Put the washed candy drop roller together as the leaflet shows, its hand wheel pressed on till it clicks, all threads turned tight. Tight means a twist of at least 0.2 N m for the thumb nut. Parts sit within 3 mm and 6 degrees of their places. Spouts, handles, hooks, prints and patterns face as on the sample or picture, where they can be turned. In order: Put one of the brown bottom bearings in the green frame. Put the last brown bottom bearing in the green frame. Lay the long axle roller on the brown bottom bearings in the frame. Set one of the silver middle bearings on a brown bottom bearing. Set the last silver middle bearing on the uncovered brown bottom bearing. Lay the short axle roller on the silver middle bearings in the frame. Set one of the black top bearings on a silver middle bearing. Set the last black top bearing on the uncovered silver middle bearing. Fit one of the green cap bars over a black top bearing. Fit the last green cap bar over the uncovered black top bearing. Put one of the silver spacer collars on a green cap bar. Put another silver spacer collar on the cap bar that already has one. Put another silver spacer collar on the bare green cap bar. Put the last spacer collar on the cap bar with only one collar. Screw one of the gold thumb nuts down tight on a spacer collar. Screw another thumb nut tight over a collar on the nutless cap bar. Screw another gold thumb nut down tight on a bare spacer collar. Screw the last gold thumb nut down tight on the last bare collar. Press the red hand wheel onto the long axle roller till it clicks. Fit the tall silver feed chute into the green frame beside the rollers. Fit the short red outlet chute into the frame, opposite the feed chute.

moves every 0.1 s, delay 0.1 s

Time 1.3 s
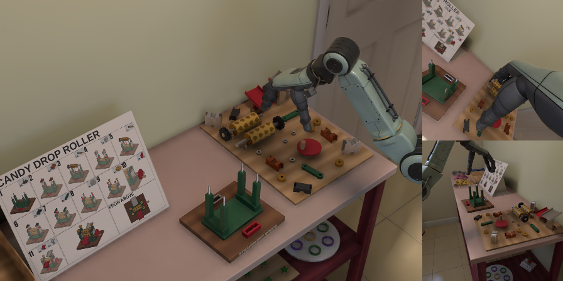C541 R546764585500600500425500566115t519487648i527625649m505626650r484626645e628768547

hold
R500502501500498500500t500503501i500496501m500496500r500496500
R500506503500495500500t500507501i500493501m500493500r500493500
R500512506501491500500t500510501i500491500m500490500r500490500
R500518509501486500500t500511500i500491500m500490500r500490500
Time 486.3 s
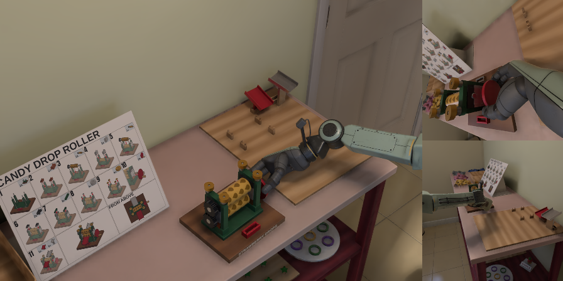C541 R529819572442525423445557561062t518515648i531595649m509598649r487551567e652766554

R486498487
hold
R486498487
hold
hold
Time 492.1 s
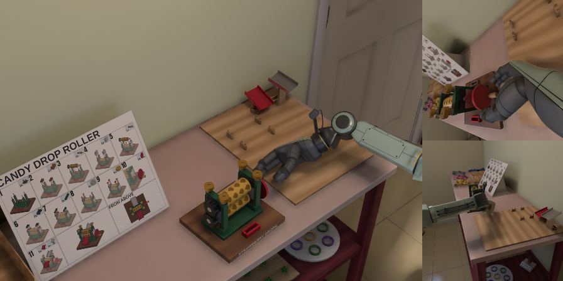C541 R538817581441523423444557560079t520507649i531605650m508605650r486549580e659786552

Re500520500
Re499520501
Re499520501
Re498520501
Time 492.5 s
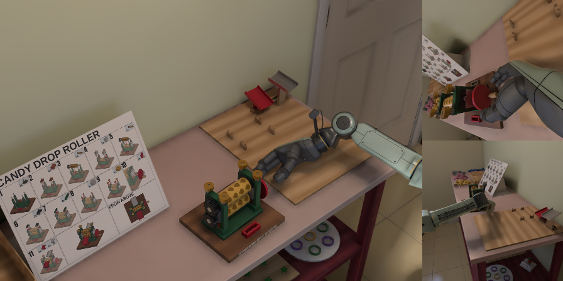C541 R538817581441523423444557560079t520507649i531605650m508605650r486549580e659795552

Re498520502
Re498520502
Re497520502
Re497520503
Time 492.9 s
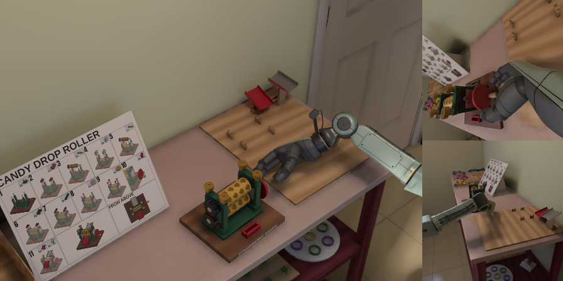C541 R538817581441523423444557560079t520507649i531605650m508605650r486549580e658804553

Re496520503
Re496519503
Re497516503
Re497512503
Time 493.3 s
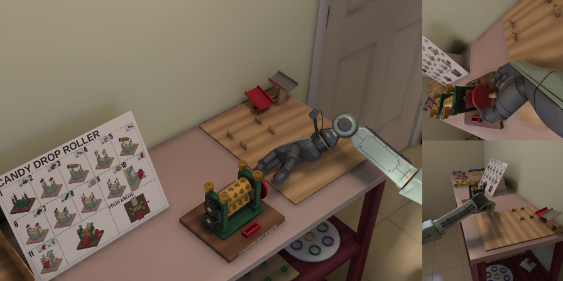C541 R538817581441523423444557560079t520507649i531605650m508605650r486549580e656812554

R500501500e497510502
Re498508502
hold
Re498504501
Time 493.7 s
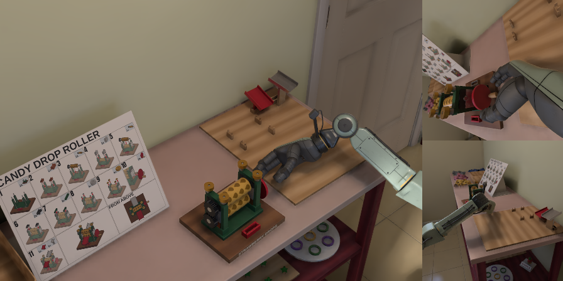C541 R538817581441523423444557560079t520507649i531605650m508605650r486549580e656816555

hold
hold
hold
hold
R500499505502496500500t500504500i500495500m500496500
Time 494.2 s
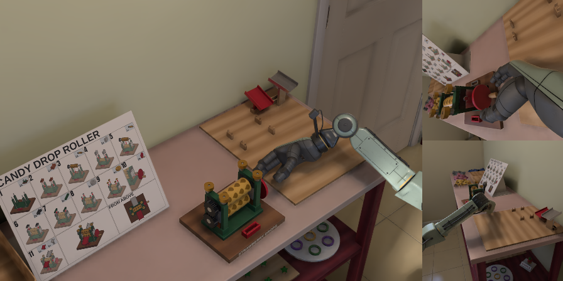C541 R538817581441523423444557560079t520507649i531605650m508605650r486549580e655816555

R500497512506493499500t500506500i500494500m500495500
R501494522510488498500i500495500m500495500
R501492530514483498500t500504500
R501490535516481498500t500515499i499492500m500493499r500500497
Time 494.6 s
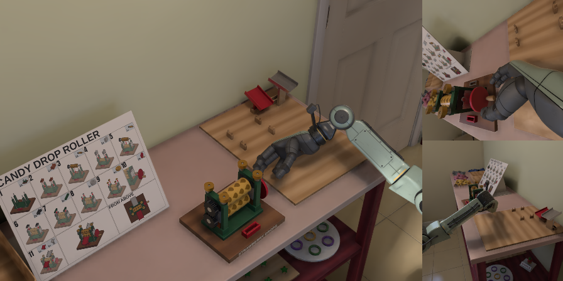C541 R539816590456536418434550557068t520512649i531599650m508600650r486549580e646813565

R502490536517481498500t500502500i500499500m500499500r501500500
R502490535519481497500t500497500r500500501
R502490533520481497500
R501490533520481498500t500497500
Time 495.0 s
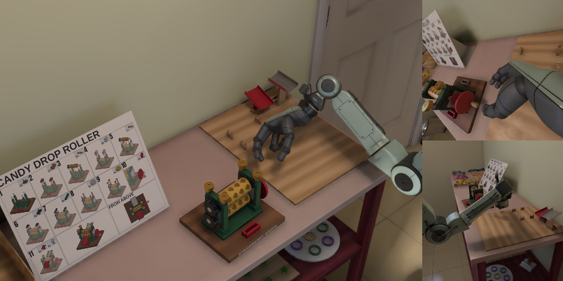C541 R541813604479557420422539549063t520515648i531598650m508598650r487549580e633804581

R502491533519482498500
R502491532520482498500
R502491532520482499500
R502492531520482500500
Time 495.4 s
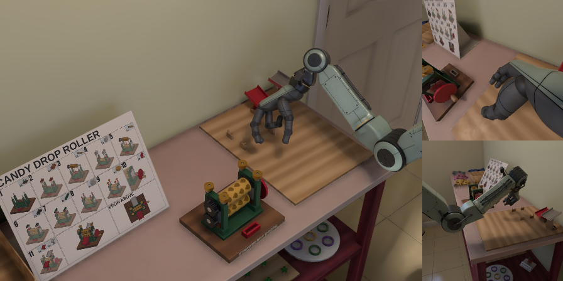C541 R542810619501579438411529535065t520514648i531598650m508599650r486549580e623794592

R503492531520482500500
R503492532520482501500
R504492532519481502500
R505493532519480502500
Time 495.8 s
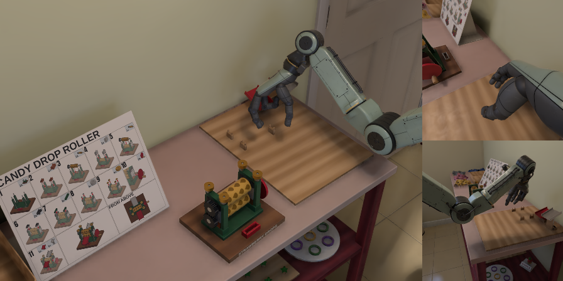C541 R544807635514593466403520515065t520514648i531598650m508599650r486549580e618787599

R505493532518480503500
R505493533517480504500
R506493534517480504500
R506493535516479505500
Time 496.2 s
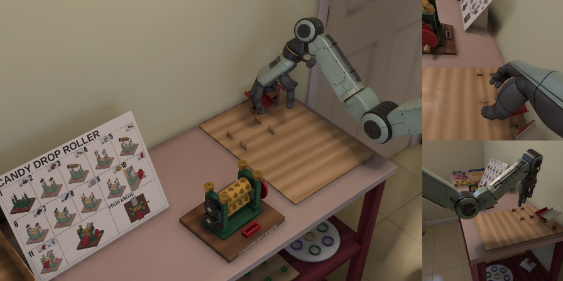C541 R546804651514599497402514489065t520514648i531598650m508599650r486549580e617782604

R506494535514478506500
R507494536512477507500
R508494537510476508500
R508494538507476508500
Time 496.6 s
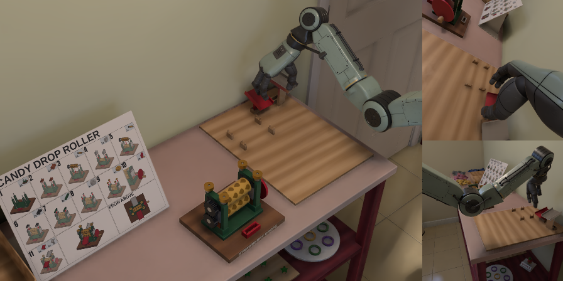C541 R549801668501598520410510458065t520514648i531598650m508599650r486549580e620776612

R508495538505477508500
R507496532503481508500
R505497525502486506500
R504498521501488505500
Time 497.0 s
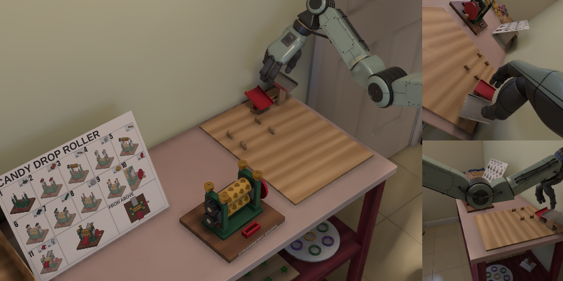C541 R551799683482596523427503432065t520514648i531598650m508599650r486549580e622762624

R503500518501489504500
R503505514501492503500
R502508508501495502500
R501506503
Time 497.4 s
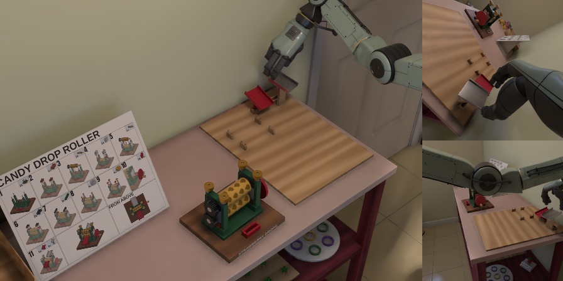C541 R552800690474594521438500422065t520514648i531598650m508599650r486549580e622750630

hold
R500500500500500500500
hold
hold
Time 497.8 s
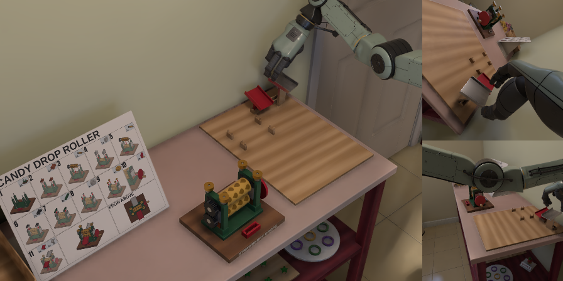C541 R552801691473594521438500421065t520514648i531598650m508599650r486549580e622750630

hold
hold
R500505499
R501510499
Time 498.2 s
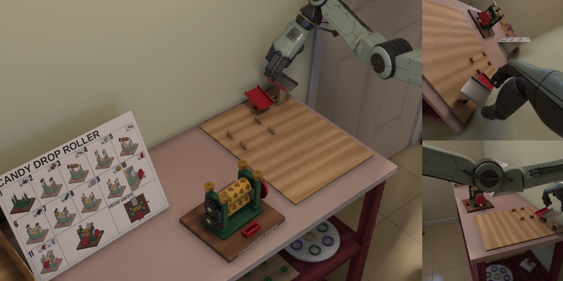C541 R552802691473594521438500421065t520514648i531598650m508599650r486549580e623750630

R501512499
R501512500
R500511500
R500509500
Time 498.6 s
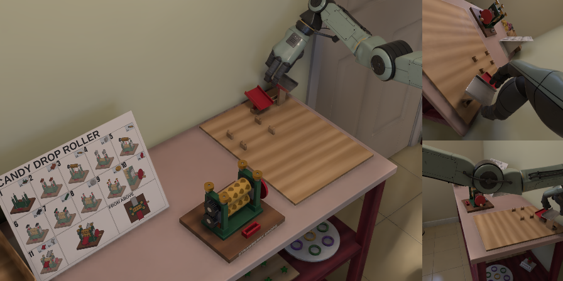C541 R552807691473594521438500421065t520514648i531598650m508599650r486549580e623751630

R500505500
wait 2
Rt500502500i500498500m500498500
Rt500506500i500495500m500495500
Rm500491500
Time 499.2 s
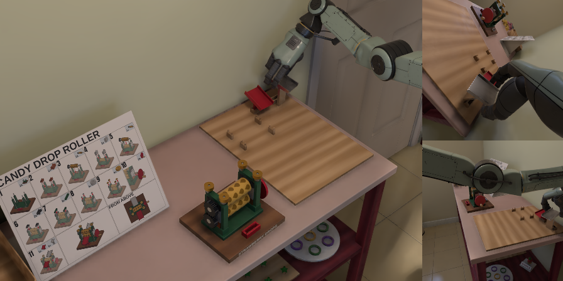C541 R552809691473594521438500421063t520515648i531597650m508598650r486549580e623751630

Rt500505500i500495500m500495500
Rt500499500i500495500m500499500
Ri500501500m500499499
Rt501515498i499494499m500492498r500500498
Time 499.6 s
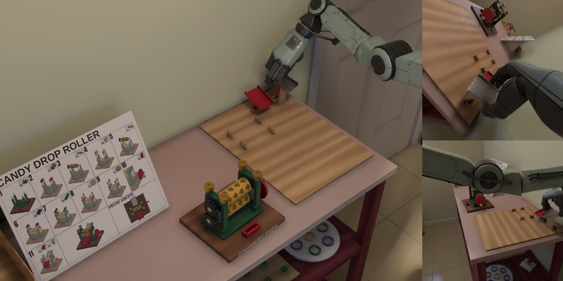C541 R552809691473594521438500421056t520517649i531592650m508593650r486549580e623751630

Rt502532494i499487498m500485496r500500496
R500499500t503542488i498480496m499480494
R500495500t503540489m499480494r500500496
R500490500t503541488i498478495m499478493r500500497
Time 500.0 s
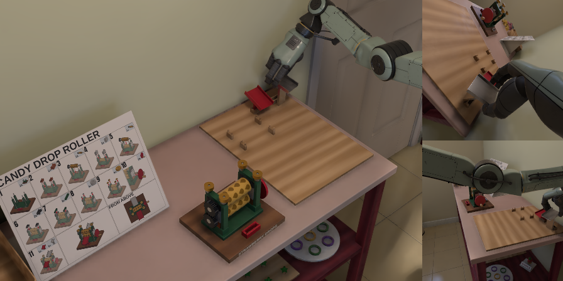C541 R552808691473594521438500421051t520521648i530592650m508591649r486549576e623751630

R500486500r500500497
R500484499t503538489i499479496m500479494r500501497
R500482500t502535491i499482497m500481495r500501497
R500479499t502531493i499484498m499483496r500501497
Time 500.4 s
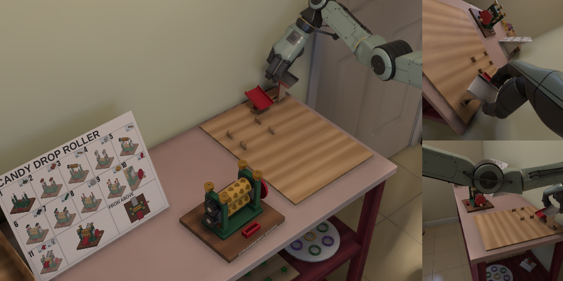C541 R552802691473594521438500421051t520520649i531591650m508591649r486549572e623751630

R498470496t501528494i499486498m499485496r500501497
R496463491500501499500t501524495i499488498m499487497r500501497
R491466481t501521496i499489498m500488497r500501498
R487473472t501520496m500489497r500501499
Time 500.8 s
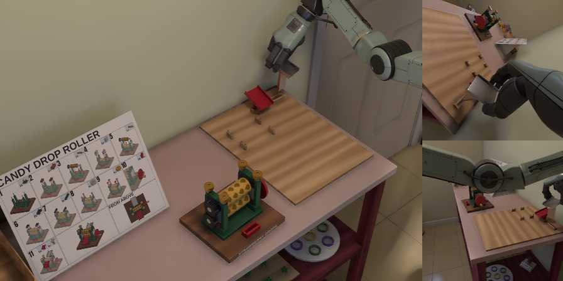C541 R551788688474594522438501422052t520520649i531591650m508591650r486551568e621752628

R483478465499501500500t501522496m500488497
R481480461t501527495i499487498m499486497
R480490458499501500500t502532493i499485497m499484496
R479504456500502500500t502533492i498484497m499483495
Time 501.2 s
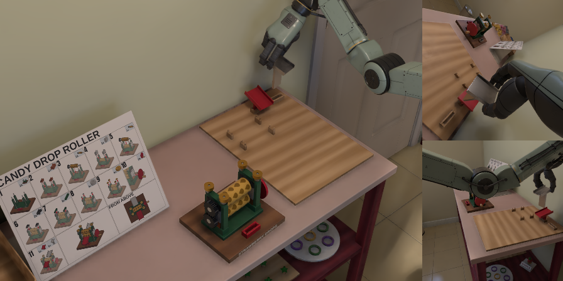C541 R543778672474594522436500423052t520520649i531591650m508591650r486551568e616762620

R479513456
R479515456499501500500t502532493m499484495
R479512456499501500500
R479507455499501500500
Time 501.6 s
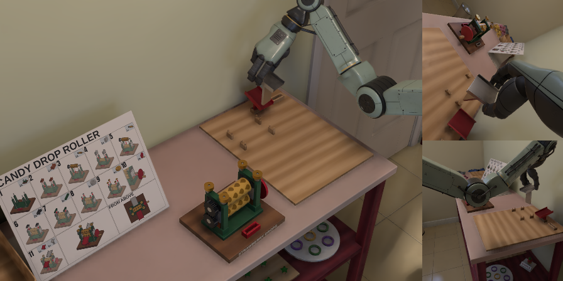C541 R534784652475594523434501425052t520520649i530591650m508591650r486551568e612774608

R478502454499501500500t502530493i499486497m500485496
R478500454499502500500t502529494
R478498454t502528494m500486496
R479499454500501500500i499487498
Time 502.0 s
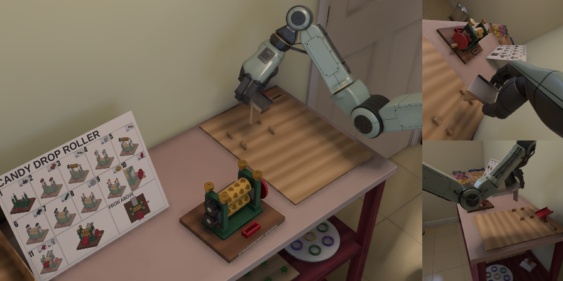C541 R525785632476594523432500426052t520520649i530591650m508590650r486551568e607780597

R479498455500501500500
R478497454499501500500
R478493454499501500500
R479489455499502500500
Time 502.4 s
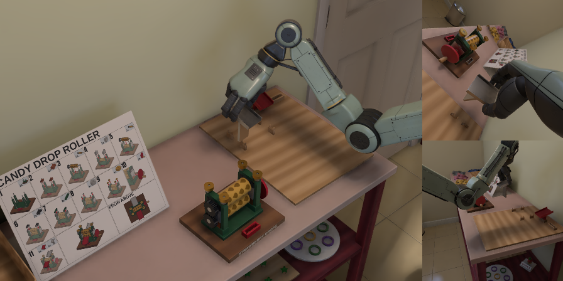C541 R515784611476594523431500428052t520520649i530591650m508591650r486551568e601782586

R479488456
R479489455500501500500
R480496456500501500500
R480505458
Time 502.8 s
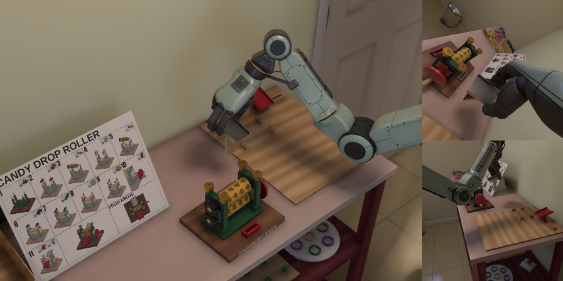C541 R504779588477595523429501429052t520520649i530591650m508591650r486551568e595781575

R483510463499501501500
R486510469
R490512477500501500500
R493516484
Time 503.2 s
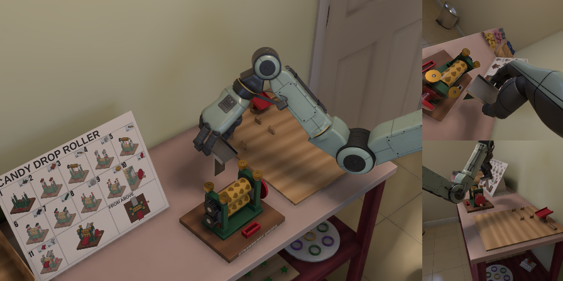C541 R498783575477595523428500430052t520520649i530591650m508591650r486552568e593782567

R495519490
R498518496
R500511500
R501504501
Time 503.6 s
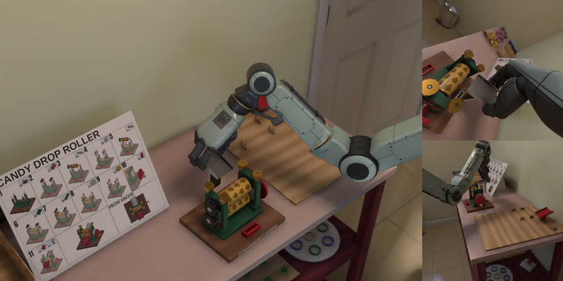C541 R497791571478595523428500431052t520520649i530591650m508591650r486552568e595785564

hold
hold
hold
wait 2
R500506499
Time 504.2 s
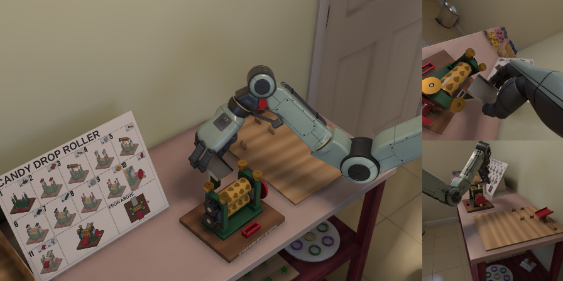C541 R497792572478595523428500431052t520520649i530591650m508591650r486552568e596786565

R500513499500499499500
R500518499
R499518500
R500517500
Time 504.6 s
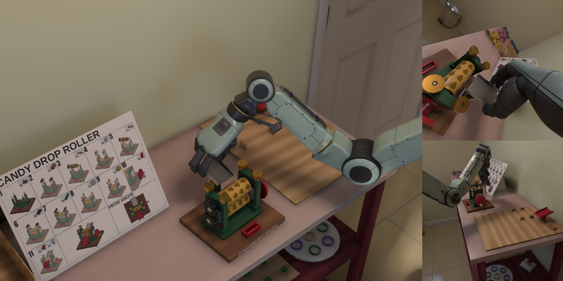C541 R497798571478595523429501430052t520520649i530591650m508591650r486552568e598788564

R501513500
R501509500
R500506500
R500504500
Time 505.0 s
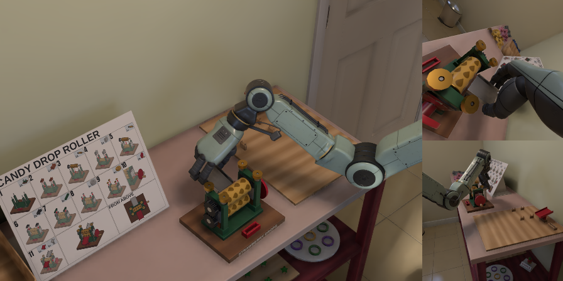C541 R497804571478595523429501430052t520520649i530591650m508591650r486551568e600790563

hold
hold
hold
R500502500
R500504500
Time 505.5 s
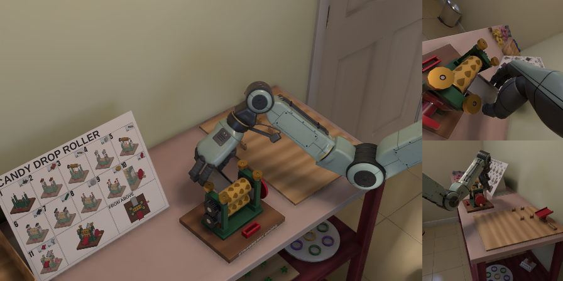C541 R497804571478595523429501430052t520520649i530591650m508591650r486552568e600790563

R501505500
R501505500
R500503500
hold
